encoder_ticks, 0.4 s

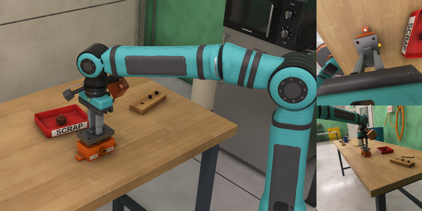R joints -5 0 101 0 79 117, 649 54 91, 0 0 -100, 93 -37 0, 24. Camera 3 1091 850, 34 -81 -48, -90 -42 6
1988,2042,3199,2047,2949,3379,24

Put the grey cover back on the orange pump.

1988,2043,3206,2047,2942,3379,0
